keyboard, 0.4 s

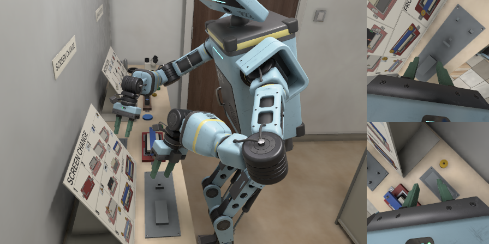R -224 653 1080, -18 90 -40, -90 1 43, 45. L -42 629 788, -30 95 -9, 81 30 51, 44. Base. Camera 1518, 3 48 88, 100 -6 0

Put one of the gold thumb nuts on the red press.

R> a49 f20 s18 e14
